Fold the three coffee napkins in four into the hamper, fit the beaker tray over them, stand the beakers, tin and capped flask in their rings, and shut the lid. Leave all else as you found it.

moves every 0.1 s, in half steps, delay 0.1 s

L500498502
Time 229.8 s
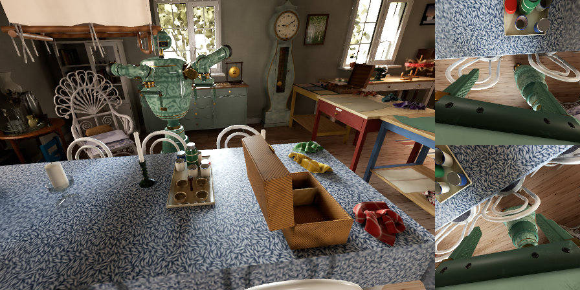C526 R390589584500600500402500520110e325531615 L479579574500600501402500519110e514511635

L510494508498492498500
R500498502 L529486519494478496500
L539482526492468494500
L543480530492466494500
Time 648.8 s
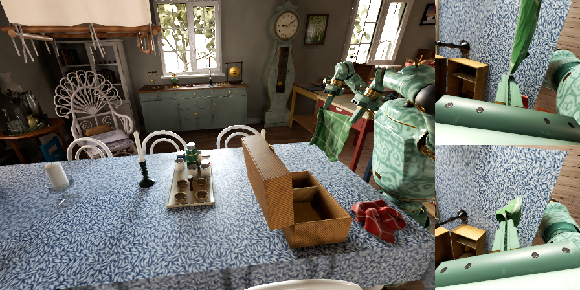C526 R649588536474597496582524552002e703548595 L654589480469595510595530508002e662543403

R460504496508468498500 L460502496498498494500
R460504496508468498500 L460502496498498494500
R456506496510468498500 L458502496496500494500
R456506496510470498500 L456504494496500494500
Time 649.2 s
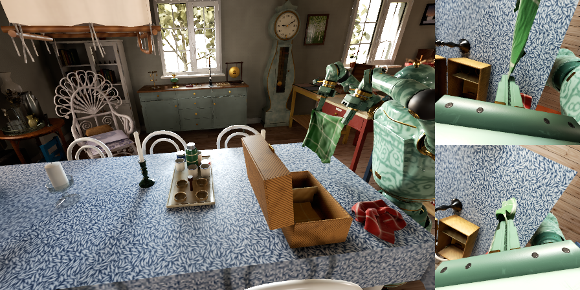C526 R640589535477597496567519572002e695551592 L645590479474596508596525509002e658547403

R458504496508470498500 L458504496498498496500
R460504496508468498500 L460504496498498494500
R460508496506468494500 L460504496498500492500
R460510496506468492500 L460508496498500490500
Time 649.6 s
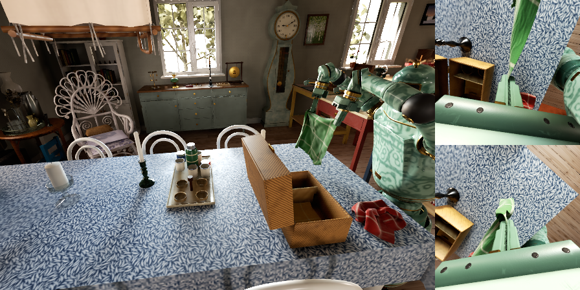C526 R630590535481598497549512586002e687554587 L636591478479598505598520509002e655550405

R460510496506466492500 L460512496498500490500
R460510496506466492500 L460512496498500490500
R460510496506468492500 L460510496498500490500
R460510496506468492500 L460510496498500490500
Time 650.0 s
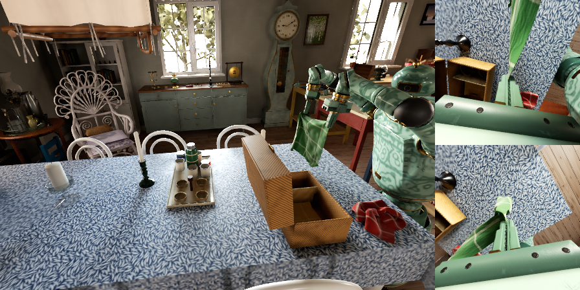C526 R622592534488599497529507595002e681557582 L628593478486599503599513508002e653553407

R460510498506468492500 L460510496498500490500
R460510498504468492500 L460510496498498490500
R460510498504468492500 L462510496497498488500
R464512498506470492500 L464512496498500490500
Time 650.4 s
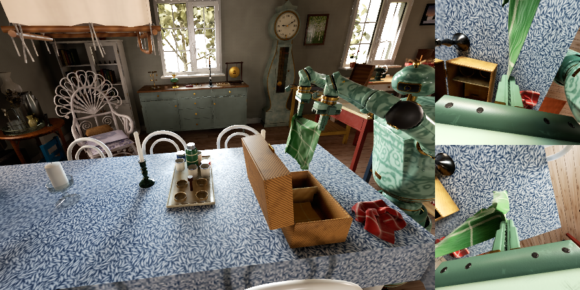C526 R612595534497600498503502600002e671562570 L618596477496600501600504509002e649557412

R482522499504480496500 L482520497500500494500
R502532500 L502532500
R514534501 L514536501
R514536501 L514536501
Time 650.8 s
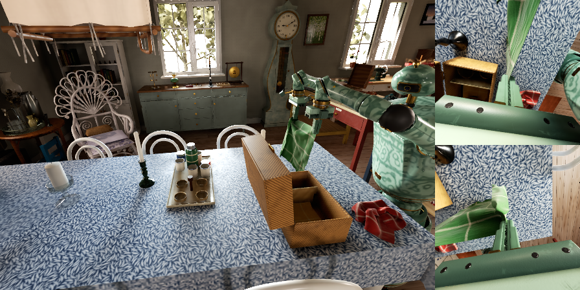C526 R609600533500600500491500600002e669565568 L614601476500600500600500509002e647559413

R512538499 L512536499
R514538501 L514536501
R524536503 L524536503
R534534504 L532536503
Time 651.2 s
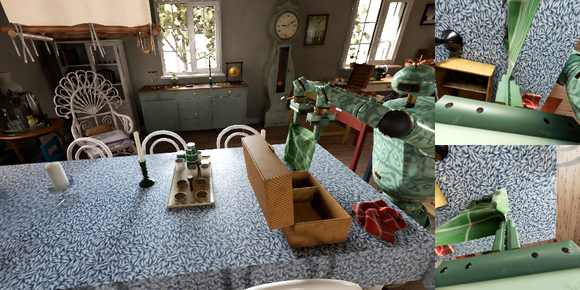C526 R612609534500600500491500600002e670570575 L618610477500600501600500509002e646564410

R536534504e510524536 L536536502
R536536502 L536536502
R536536502 L534536502
R536534504 L536534502
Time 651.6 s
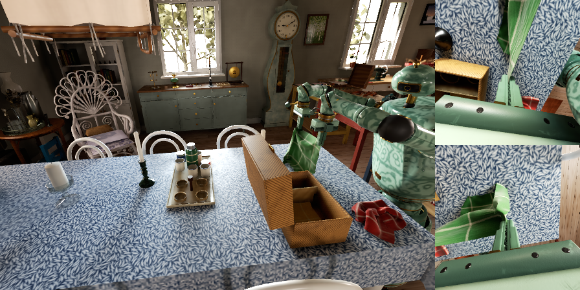C526 R619616534500600500491500600002e672574581 L624617477499600501600501509002e645567408

R536534504 L536534502
R536536504 L536536504
R536536502 L536536504
R536536502 L536536504
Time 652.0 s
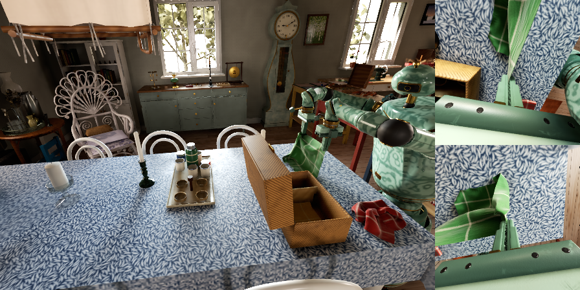C526 R627625535500600500491500600002e676579589 L633626478500600500600500509002e644570406

R536534504 L536534502500500502500
R538534504500500502500 L536536502498500504500
R538536504 L538536504498500504500
R538536504500500502500 L538536504500500504500
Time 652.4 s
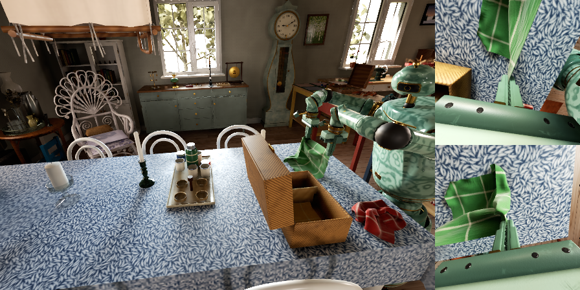C526 R635633536499600500491500600002e679583594 L640634479497600500600503509002e643573407

R538536504500500502500 L538536504500500504500
R538536502498498504500 L538536502500500504500
R536536504 L538534502500500504500
R536534504500500502500 L536534504500500504500e493520514
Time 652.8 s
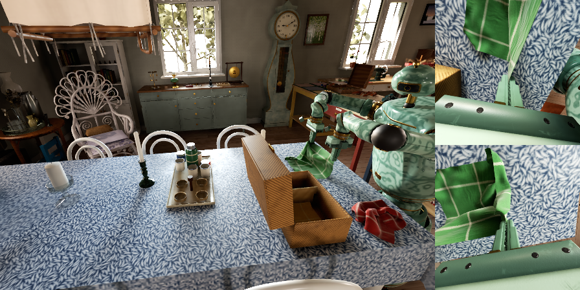C526 R642640536497600500491500600002e682587598 L647641479495600500599505509002e642575408

R538534502500500502500e515526515 L536536504500500504500
R538534502500500502500 L536536502500500504500
R534532504500500502500 L536532502498500504500
R530524505500500504500 L532526503498500506500
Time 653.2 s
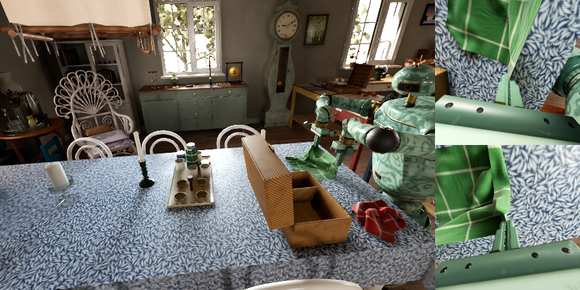C526 R651649537495600500491500600002e686593602 L656650480491600500599509509002e640579414

R530522503 L530524503500500506500
R532522503500500502500 L530524503500500506500
R530522501498500502500 L530526503500502506500
R530520503498500504500 L530526503498500506500
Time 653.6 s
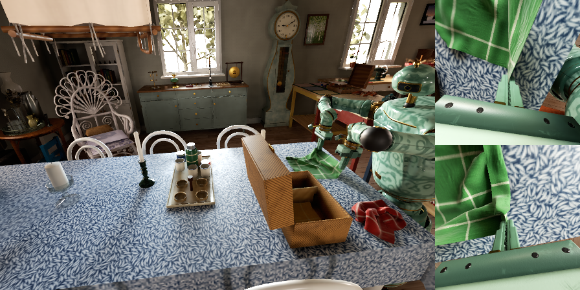C526 R656653538493600500491500600002e688595604 L662655481487599499599513509002e640580418

R530522503500498504500 L530524503498500504500
R528520503 L528522503500500504500
R518512501500500502500 L516514501
L506504500500500502500
